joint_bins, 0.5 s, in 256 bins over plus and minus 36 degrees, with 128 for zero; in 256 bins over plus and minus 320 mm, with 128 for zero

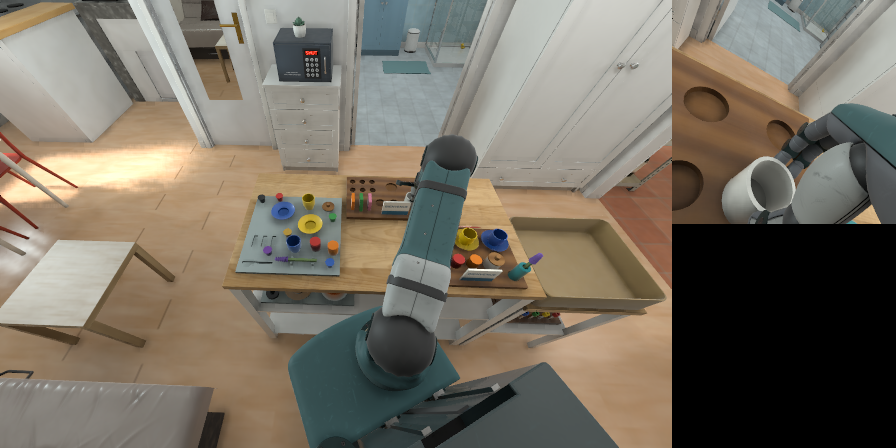R joints 44 58 84 -1 5, 553 -457 866, 5 2 -100, 66 -75 2, 45, tips 16 16 124, 21 78 125, 4 76 126. Torso joints 700. Base. Head -24 53. Camera 8 143 1644, 55 -24 -80, -40 -91 0

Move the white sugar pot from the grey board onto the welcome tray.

128 131 126 127 128 133 128 123 128 128 132 128 128 130 128 128 128 128 128 128 128
